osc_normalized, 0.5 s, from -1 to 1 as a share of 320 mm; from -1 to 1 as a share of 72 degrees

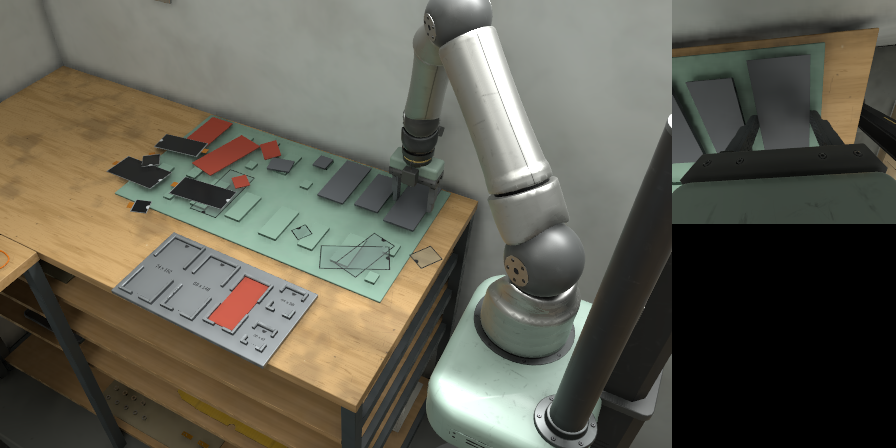R 373 -309 30, 0 0 -100, -100 0 0, 73. Base. Camera -19 728 990, 36 -63 -69, -87 -49 -1

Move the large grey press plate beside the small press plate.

[0.000, 0.000, -0.005, 0.000, 0.000, 0.000, -0.60, 0.000, 0.000, 0.000]
